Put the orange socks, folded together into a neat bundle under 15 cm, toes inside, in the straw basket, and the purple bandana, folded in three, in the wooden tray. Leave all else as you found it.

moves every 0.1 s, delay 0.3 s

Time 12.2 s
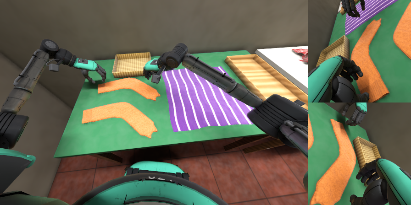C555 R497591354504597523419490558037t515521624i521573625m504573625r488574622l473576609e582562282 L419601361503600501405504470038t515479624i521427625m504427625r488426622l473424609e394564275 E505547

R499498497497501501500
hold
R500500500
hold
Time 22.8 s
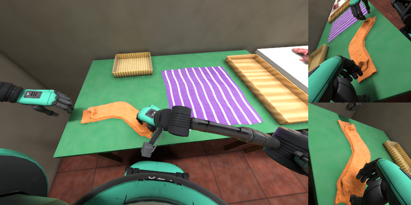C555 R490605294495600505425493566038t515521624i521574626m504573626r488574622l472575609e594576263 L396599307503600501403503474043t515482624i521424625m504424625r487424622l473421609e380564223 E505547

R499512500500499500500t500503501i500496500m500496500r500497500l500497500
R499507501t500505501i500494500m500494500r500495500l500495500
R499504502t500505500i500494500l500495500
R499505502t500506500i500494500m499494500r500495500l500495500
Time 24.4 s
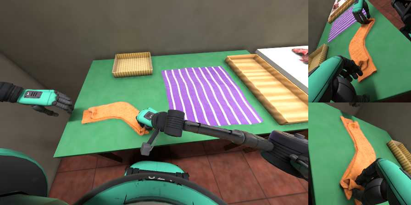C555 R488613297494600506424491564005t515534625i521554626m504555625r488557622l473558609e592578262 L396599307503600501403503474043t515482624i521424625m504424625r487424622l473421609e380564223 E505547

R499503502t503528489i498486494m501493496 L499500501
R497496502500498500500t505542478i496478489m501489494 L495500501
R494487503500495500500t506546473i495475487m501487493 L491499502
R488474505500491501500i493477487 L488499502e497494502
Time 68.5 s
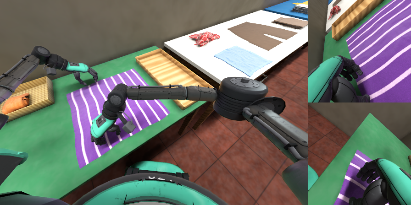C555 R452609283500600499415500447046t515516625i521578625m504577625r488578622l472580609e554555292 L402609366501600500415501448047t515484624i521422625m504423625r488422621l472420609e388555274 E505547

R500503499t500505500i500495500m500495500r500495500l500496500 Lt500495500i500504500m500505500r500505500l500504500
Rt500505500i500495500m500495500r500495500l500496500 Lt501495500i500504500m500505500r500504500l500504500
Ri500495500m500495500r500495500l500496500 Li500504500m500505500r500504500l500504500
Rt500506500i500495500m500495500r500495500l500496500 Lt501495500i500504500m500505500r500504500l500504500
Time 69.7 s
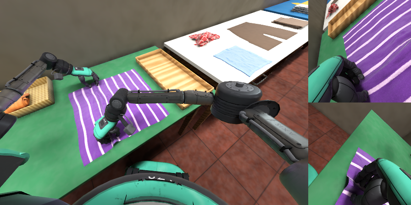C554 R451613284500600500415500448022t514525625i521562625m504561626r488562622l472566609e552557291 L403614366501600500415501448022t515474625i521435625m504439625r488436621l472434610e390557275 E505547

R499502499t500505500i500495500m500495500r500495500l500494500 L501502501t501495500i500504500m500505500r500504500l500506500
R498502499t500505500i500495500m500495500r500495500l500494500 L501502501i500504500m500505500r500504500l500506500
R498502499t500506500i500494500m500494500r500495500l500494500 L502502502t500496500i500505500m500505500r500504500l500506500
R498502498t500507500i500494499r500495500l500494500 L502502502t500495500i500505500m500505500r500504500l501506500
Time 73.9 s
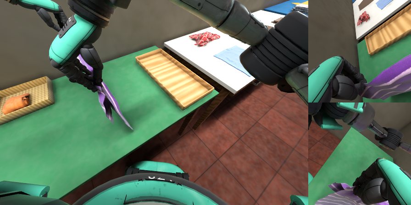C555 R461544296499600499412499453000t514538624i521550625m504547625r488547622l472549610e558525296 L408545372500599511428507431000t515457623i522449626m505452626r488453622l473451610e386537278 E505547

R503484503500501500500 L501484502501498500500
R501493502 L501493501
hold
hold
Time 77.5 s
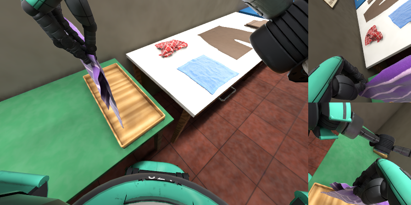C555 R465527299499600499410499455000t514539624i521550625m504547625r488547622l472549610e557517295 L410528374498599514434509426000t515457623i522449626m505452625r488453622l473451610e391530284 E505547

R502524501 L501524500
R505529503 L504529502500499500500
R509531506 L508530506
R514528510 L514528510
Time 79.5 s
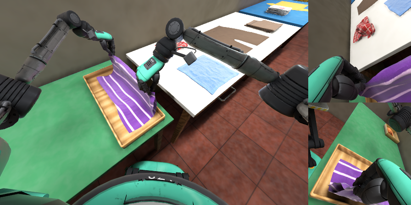C555 R494580320500600500411500455000t514539624i521550625m504547626r488547622l472549610e581545289 L438581395499599515434510425000t515457623i522449626m505452625r488453622l473451610e404550291 E505547

R474515480503500495500 L474515480504500497500
R475519481503500495500 L475518481503500497500
R477522482502500495500 L476522483503501497500
R478525483502500496500e481503503 L478526484503501497500
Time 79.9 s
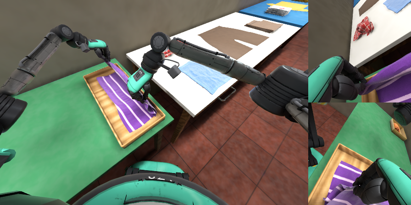C555 R485586314507600504411508455000t514539624i521550625m504547626r488547622l472549610e577546291 L429587388503598519434516427000t515457623i522449626m505452625r488453622l473451610e396554283 E505547

R479527484502500496500 L479527484503500498500
R480527485502500497500 L480527485503500498500
R482527485502500498500 L482528486502501498500
R485523488502500498500 L485525488502500499500
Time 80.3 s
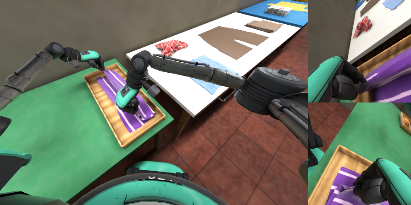C554 R475597307515599507412516455000t514539624i521550626m504547626r488547622l472549610e568548292 L419597381507597524435523428000t515457623i522449626m505452625r488453622l473451610e388557272 E505547

R488519491t506540477i497476487 L488520491501500499500t506462477i496524488m500512493
R493512494501500499500t505530485i498484492m501495495r499505500l499505500 L493511494t504473486i497515493m500505496r499495501l499495500
R497505497t502508496i499502499m500508499r499513500l499511500 L497505497t501496497i498499498m499492499r499487501l499491500
Rt501491500i500514501m500517500r500516500l500517500 Lt501513501i499487500m499483500r500483500l499485500
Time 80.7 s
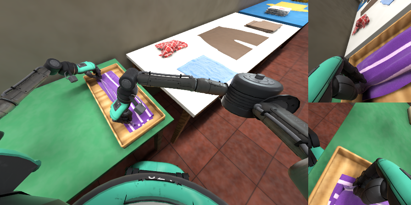C554 R468608301519598509413521456000t514539624i521550626m504547626r488547622l472549610e560552292 L412609376510596527435527429000t515457623i522449626m505452625r488453622l473451610e385560265 E505547

R500498499t501487501i500514499m500517500r501511500 L500498500t501518501i500485499m499483500r501489500l500485500
R500493499t501484502i500514499r501509500 L500493500t501520502i500487499m500487500r501491499l500490500
R500488500t500492501i500506499m500505500r500505500l501504500 L499487500t500509501i500495500m500495500l501494500
R500481500t500498500i500501500m500501500 L499480499t500501500m500499500
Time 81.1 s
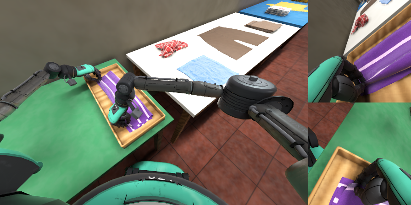C554 R466610300520598510413522456000t515541623i521555626m504555625r487558622l471559610e558553292 L410611374510596527435527429000t514457622i521444625m504445625r487442622l472443610e385561263 E505547

R499474499m500499500 L501474498
R500469498e501484505 L503469496i500501500
R502465498t500497500i500503500m500503500r500503500l500504500e502482505 L505466493t500503500i500497500m500497500r500497500l500497500
R504462497t500492500i500509500m500509500r500509500l500510500e504482504 L511462488t500509500i500492500m500491500r500491500l500491500
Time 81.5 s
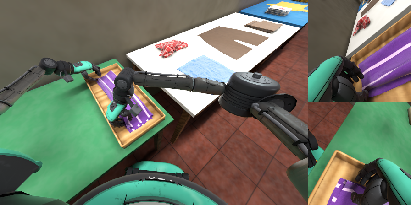C554 R466603300519598510413522456025t515527624i521567625m504567625r488566622l473568610e558551293 L410604374510596527435527429025t515474624i521433625m504433625r488434621l473432610e384559263 E505547

R506460495t500486500i500514500m500514500r500514500l500513500 L515459483t500514500i500486500m500486500r500487500l500487499
R507463494t500483500i500517500m500517500r500516500l500517499 L517462481t500517500i500483500m500483500r500483500l500483499
R506467494t500482500i500518500m500518500r500518500l500517498 L517467482t500518500i500482500m500483500r500484501l500483498
R505476496t500482500i500518500m500518500r500518500l500516496 L512477486t500518500i500482500m500482500r500482500l499484496
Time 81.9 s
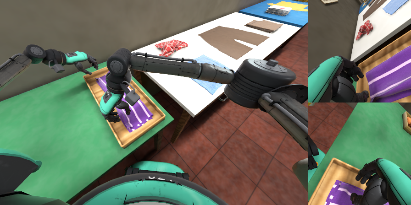C555 R467588298519598510413522456034t515522624i521571625m504571625r488572622l472574610e559544294 L414588370510596527435527429034t515478624i521429625m504428625r488428621l473426610e379552260 E505547

R503485498t500482500i500515501m500518500r500518499l500514495 L507485492t500518500i500486500m500482500r500485500l499486495
R501493499t500484499i500514499m500515500r500515499l500511495 L503493496t500516499i500486499m500484500r500487500l500491496
R500498500i500509498m500510500 L501498499r500491500l500491495
Rr500505500 Li500495499r500493500
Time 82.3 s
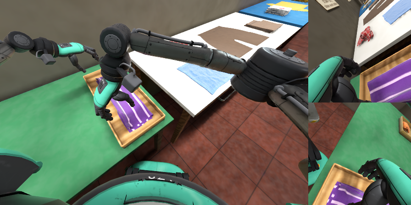C554 R469575296519598510413522456078t515501625i521594626m504594625r487594622l472595607e561538295 L419576363510596527435527429078t515499624i521406626m504406625r488407622l472405607e375543255 E505547

L500500500501500500500
Ri500503499 Ll500499500
Ll500501501
Ll500501501
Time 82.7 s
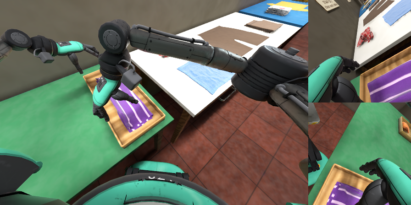C555 R469574296519598510413522456096t515488623i521603625m504606625r487607621l472604602e561537295 L420575363510596527435527429096t515512623i521395624m504394625r488394622l472396602e375542254 E505547

Ll499500500
L500499500l500499500
hold
hold
L500499499
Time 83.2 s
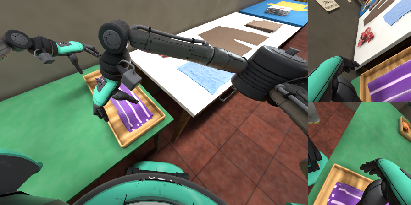C555 R469574296520598510413522456096t515488623i521605625m504606625r487607622l472604602e561537295 L420575363510596528435527429096t515512623i521395624m504393625r488393622l472396603e374542254 E505547

hold
hold
hold
hold
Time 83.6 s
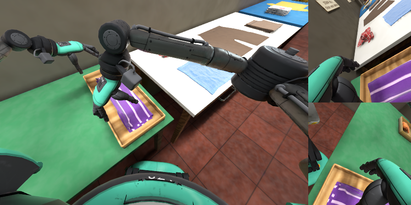C555 R469574296519598510413522456096t515488623i521605624m504606625r487607622l472604602e561537295 L420575363510596528435527429096t515512623i521395624m504393625r488393622l472395602e374542254 E505547

hold
hold
hold
hold
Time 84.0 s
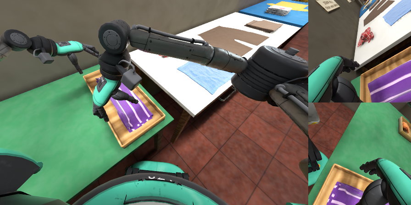C555 R469574296519598510413522456096t515488623i521605624m504606625r487607622l472604602e561537295 L420575363510596528435527429096t515512623i521395624m504393625r488393622l472395602e374542254 E505547

hold
hold
hold
hold
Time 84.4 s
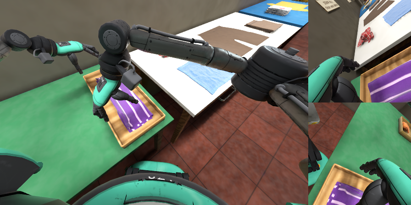C555 R469574296519598510413522456096t515488623i521605624m504606625r487607622l472604602e561537295 L420575363510596528435527429096t515512623i521395624m504393625r488393622l472395602e374542254 E505547

done
